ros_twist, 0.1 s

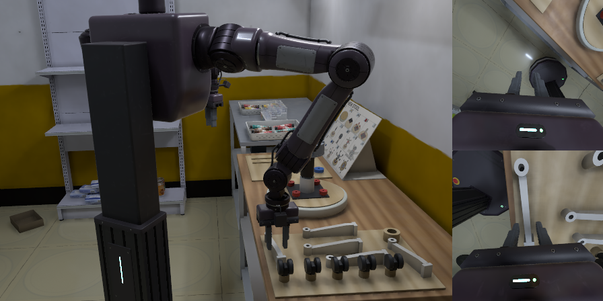R 109 -339 57, 0 0 -100, 59 -81 0, 35. L 519 104 279, 0 0 -100, -44 -90 0, 25. Base. Camera -927 -746 693, 84 46 -30, 47 -88 -3

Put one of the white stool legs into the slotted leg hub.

right_twist: {linear: {x: 0.004, y: 0.004, z: -0.093}, angular: {x: 0.00, y: 0.00, z: 0.00}}
right_gripper: {position: 0.035}
left_twist: {linear: {x: 0.004, y: 0.000, z: -0.002}, angular: {x: 0.00, y: 0.00, z: 0.00}}
left_gripper: {position: 0.025}
cmd_vel: {linear: {x: 0.000, y: 0.000}, angular: {z: 0.00}}
